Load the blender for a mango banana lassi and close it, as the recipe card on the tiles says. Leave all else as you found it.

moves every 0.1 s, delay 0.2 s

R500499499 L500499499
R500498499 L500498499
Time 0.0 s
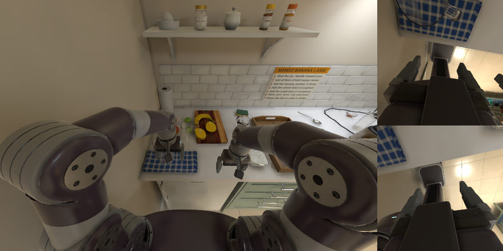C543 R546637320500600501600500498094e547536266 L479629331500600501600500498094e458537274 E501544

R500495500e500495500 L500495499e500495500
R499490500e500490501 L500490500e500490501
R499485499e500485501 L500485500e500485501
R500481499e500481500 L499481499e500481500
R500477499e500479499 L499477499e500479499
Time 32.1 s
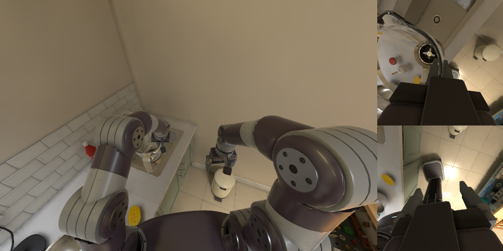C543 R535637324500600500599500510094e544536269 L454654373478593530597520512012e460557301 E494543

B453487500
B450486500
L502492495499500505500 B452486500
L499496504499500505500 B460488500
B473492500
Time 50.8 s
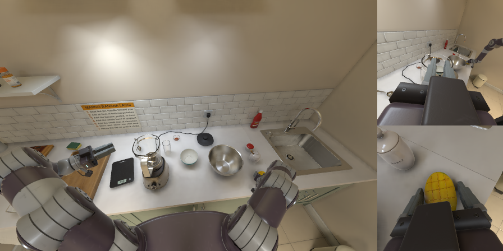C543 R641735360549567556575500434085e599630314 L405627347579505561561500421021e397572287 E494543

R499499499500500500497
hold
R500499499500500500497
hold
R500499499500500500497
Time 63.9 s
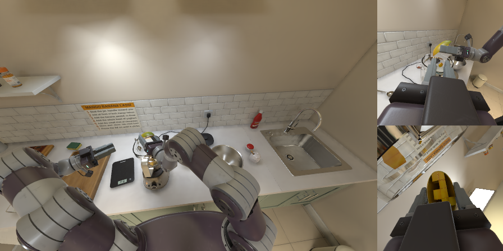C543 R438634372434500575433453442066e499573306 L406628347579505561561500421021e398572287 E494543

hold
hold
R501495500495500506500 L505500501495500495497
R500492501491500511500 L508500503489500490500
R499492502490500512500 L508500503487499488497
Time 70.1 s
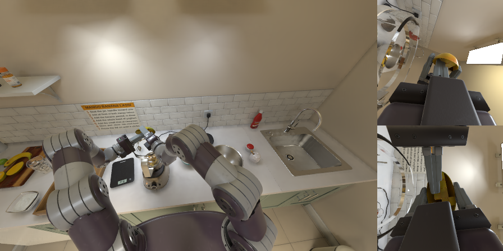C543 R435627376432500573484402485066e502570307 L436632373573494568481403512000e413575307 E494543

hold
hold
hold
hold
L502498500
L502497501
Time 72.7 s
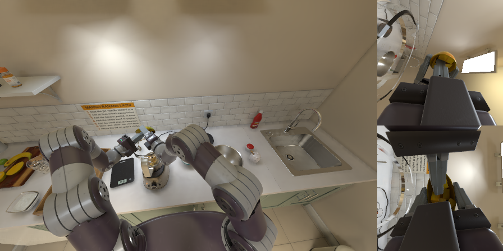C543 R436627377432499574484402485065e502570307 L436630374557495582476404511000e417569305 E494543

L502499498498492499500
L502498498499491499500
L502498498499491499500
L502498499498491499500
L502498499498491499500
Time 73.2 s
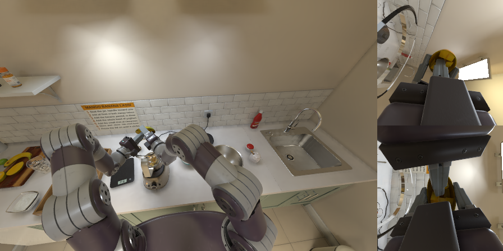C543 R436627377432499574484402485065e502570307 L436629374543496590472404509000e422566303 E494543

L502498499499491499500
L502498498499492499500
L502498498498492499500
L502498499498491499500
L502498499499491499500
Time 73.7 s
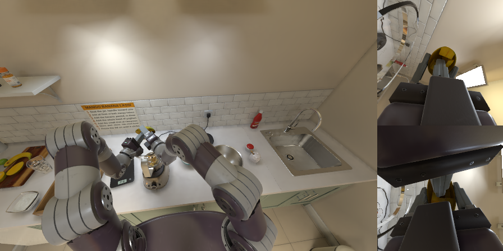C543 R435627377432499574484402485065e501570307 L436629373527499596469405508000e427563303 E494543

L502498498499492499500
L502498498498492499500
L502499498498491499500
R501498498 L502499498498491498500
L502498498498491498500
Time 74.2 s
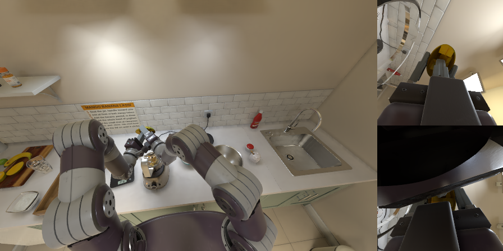C543 R435627377432499574484402485065e501570307 L436629373511502599465406505000e434560302 E494543

L502498498499491499500
R501499499500501500500 L502499499501502500500
L502499500
L499499500500501500500
hold
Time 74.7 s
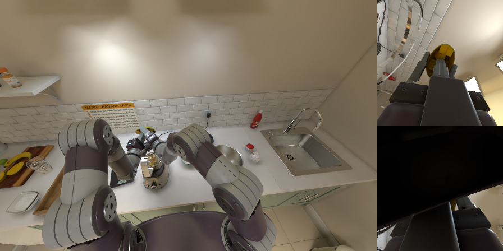C543 R435627377432500573484403485065e501570307 L436629373504503600464407504000e438559302 E494543

L502499499
hold
L502499499500501501500
L501500498501507505500
L500501497502512509500
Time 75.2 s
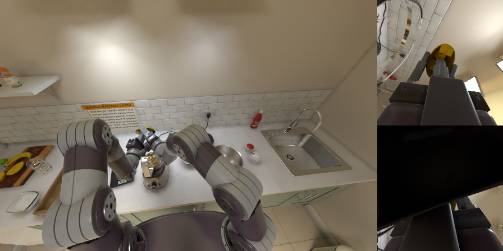C543 R435627377432500573484402485065e501570307 L436629373505503600465407504000e437559302 E494543

L499501496503514510500
L499501495503515509500
L499500494502516505500
L498500492502518501500
L497501492502518499500
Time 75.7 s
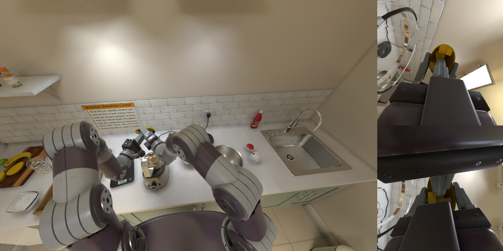C543 R435627376432500573484402485065e502570307 L435630371530501595480402507000e426562300 E494543

L497501492502518498500
L497501492502519498500
L497501492502519499500
L497500491502518499500
L497500491502516499500
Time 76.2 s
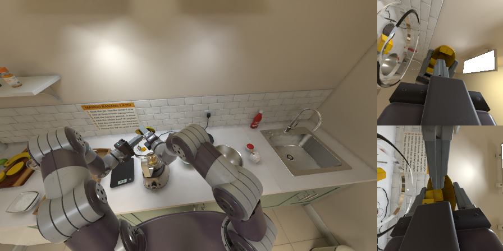C543 R435627376432500573484402485065e502570307 L433630367558497581480403510000e416567301 E494543

L499500494501510499500
hold
hold
R503499498501500500500 L502498498
R503500498505500496500 L497498494
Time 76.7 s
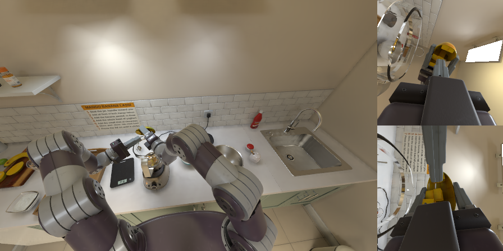C543 R436627376432500573484402485065e502570307 L432631365573494569480403512000e410572302 E494543

R504503497509501491500 L492497490
R504504496510501488500 L490496489
R504503496511501488500 L490496489
R505503497511502489500 L491496489
R505504497511502489500 L492496490
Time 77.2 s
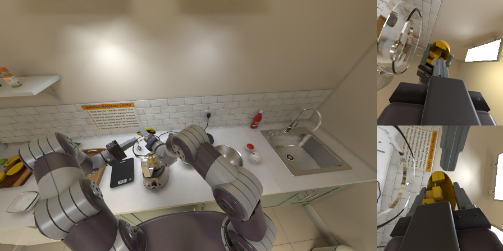C543 R437629376433500574470409473065e502571307 L428630361572494569480403512000e408571300 E494543

R503503497510501488500 L496497493
R501503497510500488500
R501502497511500488500
R501502497511500489500
R501503497510500488500
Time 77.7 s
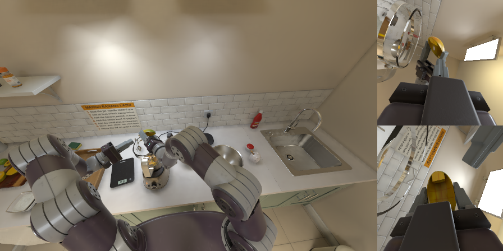C543 R438631375434500575450425456065e501572307 L425629358572494569480403512000e406570297 E494543

R500502497510500488500
R500502497510500488500
R501502498510500490500
R501501498506500494500
R501499499
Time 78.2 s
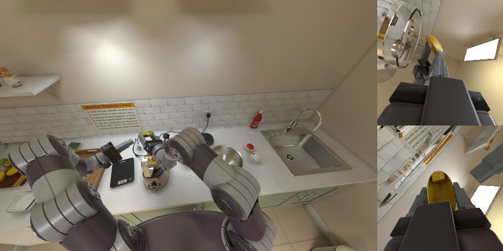C543 R437633374434500575436448444065e500573307 L425629358572494569480403512000e406571297 E494543

hold
hold
hold
R504496499495500506500
R506493500490499512500
R507492500488499513500
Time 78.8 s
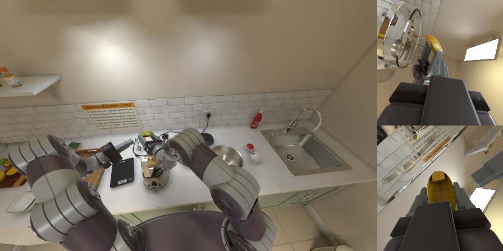C543 R437633374434500575436448444065e500573307 L425629358572494569480403512000e406571297 E494543

R507493500488499513500 L503499499500499500500
R506492500488499514500 L511499501499494501500
R506492500488500514500 L519499502498488502500
R507492499488500514500 L523499501498485502500
R507492499488499514500 L523499501497485502500
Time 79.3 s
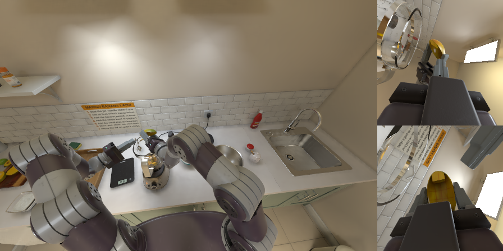C543 R440629374433500574452424456065e503570306 L428629359568495573480403512000e408569297 E494543

R506492500488499514500 L522499501497486502500
R505492501488499514500 L522500502497486502500
R505493501488499513500 L520500504498487501500
R506493500488500512500 L518500507498489501500
R505495499493500508500 L516500513499494501500
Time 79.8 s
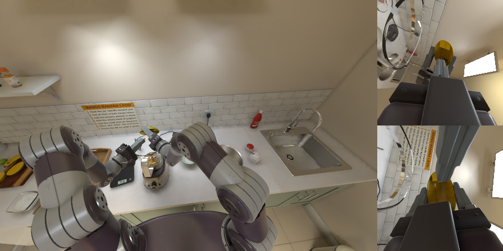C543 R442626375432499573475406476065e505568306 L439629361545502589481403511000e420561296 E494543

L513500518
L507499513
R500499499500500500500
hold
hold
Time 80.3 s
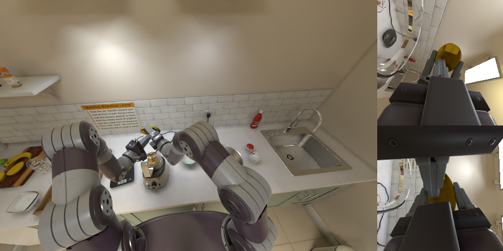C543 R443625375432499573484402485065e506566306 L445630368538503593480403511000e429561300 E494543

hold
hold
L500497506
L497496512
L497496513
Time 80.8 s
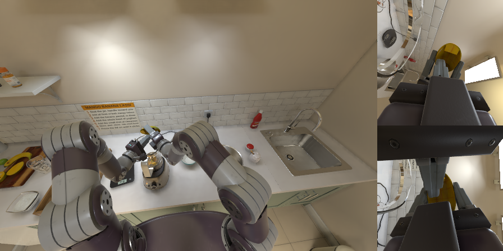C543 R443624375432500573484402485065e506566306 L445630368538503593480403511000e429561300 E494543

L497495511500500501500
L499496506
hold
hold
hold
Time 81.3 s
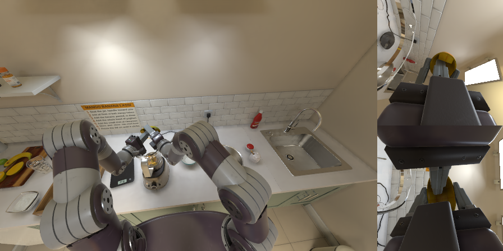C543 R443624375432500573484402485065e507566306 L443628374538503592481402511000e430560301 E494543

hold
L499500499
L497500498
L496500498
L497500498
L496500499
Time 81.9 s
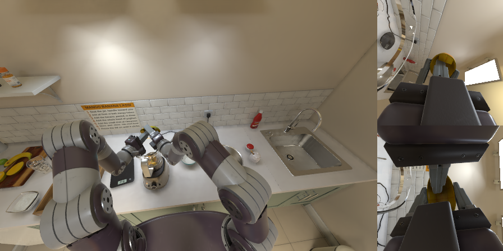C543 R443625375432500573484402485065e506566306 L442628373538503592481402511000e429560301 E494543

L495500499
L494500499
R502499499 L503499499
L504498500
R503499498500500500504 L503498499
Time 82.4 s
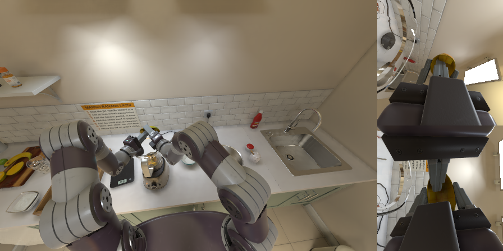C543 R442625375431500573484402485065e506566306 L440629373539503592481402511000e427561301 E494543

hold
hold
hold
L502495499
L503491499
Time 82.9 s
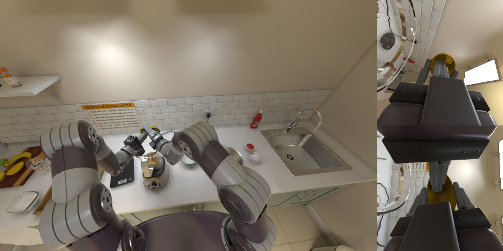C543 R443625375432500573484402485064e506566306 L441628373538503592481402511000e428561301 E494543

L503489498
L501489498
L500492498
hold
hold
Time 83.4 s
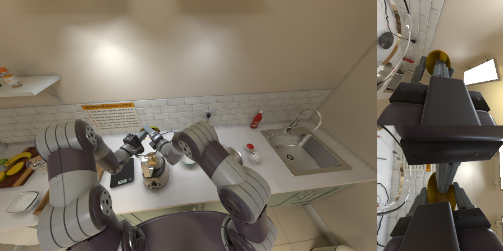C543 R443625375432500573484402485064e506566306 L441624373538503592481402511000e429558298 E494543

hold
L500500499
L498500498
L497500498
L496500498
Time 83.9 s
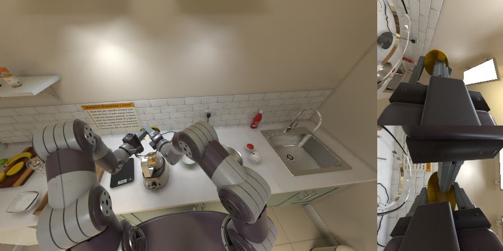C543 R443625375432500573484402485064e506566306 L440624373538503592481402511000e429557298 E494543

L495500499500499500500
L496500499
L498499498
L500499498
hold
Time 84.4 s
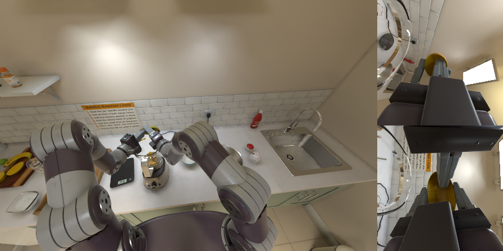C543 R443625375432500573484402485064e506566306 L438625373537504593481402511000e428558298 E494543

hold
hold
hold
R499499498 L500499499504505500500
R496499498 L499500499508509499500
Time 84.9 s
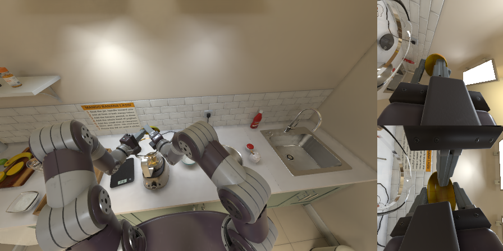C543 R443625375432500573484402485064e506566306 L437625373537504593481402511000e427558298 E494543

R490499498 L497500498509510499500
R486499498 L497499497509511499500
R483499496 L497498496509511500500
R482499496 L497497495509511500500
R482498496 L497496495510511500500
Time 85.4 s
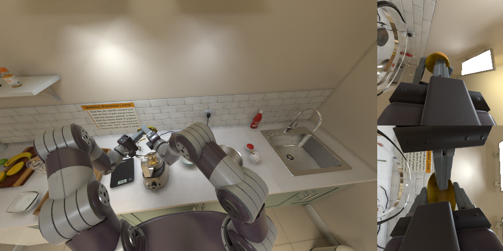C543 R438625375432500573484402485064e504567305 L436625372551492586481402502000e420565302 E494543

R482498496 L497497496509511501500
R483499496 L497497496507511501500
R486499497 L497497496505512501500
R490499497 L498497497504512501500
R494498498 L499497498503511501500
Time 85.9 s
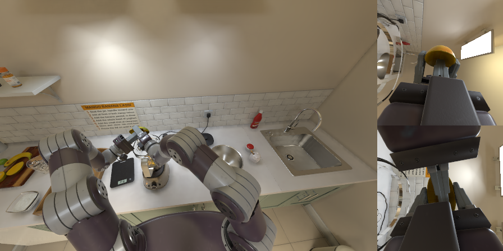C543 R427625373432500573484402485064e498571303 L433624370570479569481402490000e412575306 E494543

L500498498502507501500
hold
R502499498
hold
L502499499
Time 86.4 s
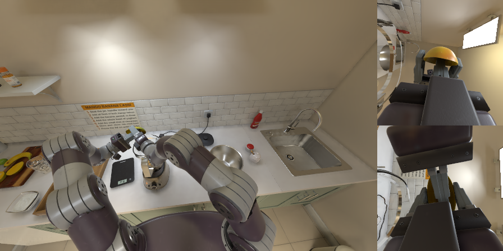C543 R424624373432500573484402485064e497571303 L432623370579478558481402489000e410578307 E494543

L503499499
L505498499
L506497498
L507497498
L507497498500500500500
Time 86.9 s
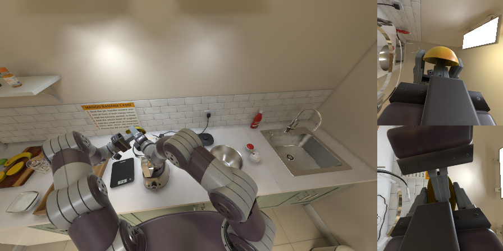C543 R424625373432500573484402485064e497571303 L433623370578478558481403489000e410577307 E494543

L507497498
L507497499
L506498499
R501499499 L506498499
L506497498
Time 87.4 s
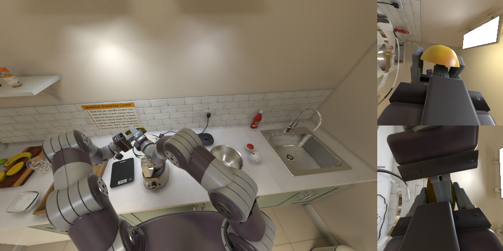C543 R424624373432500573484402485064e497571303 L436622369578478558481403489000e412576307 E494543

hold
hold
hold
hold
hold
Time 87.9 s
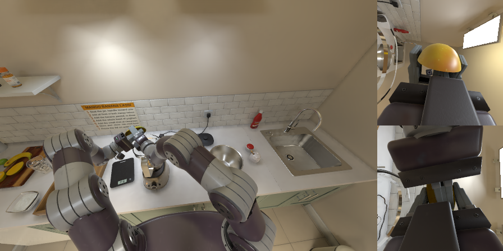C543 R424624373432500573484402485064e497571303 L437622369578478558481403489000e413575307 E494543

hold
L492502492
L483504485
L479505482
R504500499 L479505482
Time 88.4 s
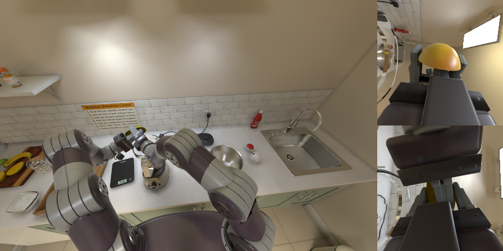C543 R424624373432500573484402485064e496571303 L435622368578478558481403489000e411576306 E494543

R523505505496500498500 L479506483
R543510512492500497500 L481505484500500501510
R553513515490500496500 L488504490501495506509
R554514514490500496500 L494504496502491511512
R553515511490501495500 L493506501503489513500
